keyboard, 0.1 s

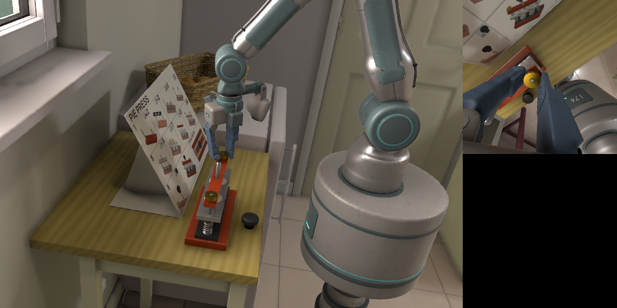R 54 567 1055, 8 100 5, 88 -9 47, 27. Base. Camera 710, 5 47 88, 99 -11 0

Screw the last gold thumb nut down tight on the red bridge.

> s3 e13 x8
